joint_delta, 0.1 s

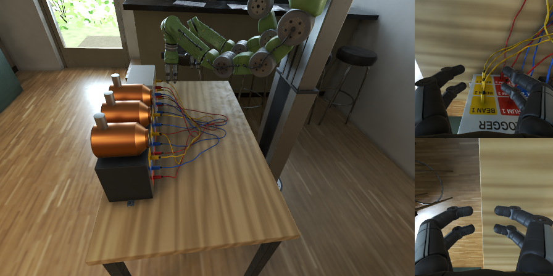R joints 30 -31 77 67 119 150 -3, 388 -377 100, 0 0 -100, -2 100 0, 34, tips 19 -25 131, 18 25 131, -18 25 131, -18 -25 131. L joints -34 29 31 57 114 153 61, 536 -106 157, 5 -1 -100, -3 100 -1, 66, tips 18 40 142, 18 -42 143, -18 -42 143, -18 42 143. Torso joints 713. Base. Camera 513 970 672, -14 -74 -66, -99 13 6

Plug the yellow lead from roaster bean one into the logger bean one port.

R500503498499501499501500t499499500i500500500m500501500r500499500 L478400686432399624415501t500500500i500501500m500501500r500500501 B500500500
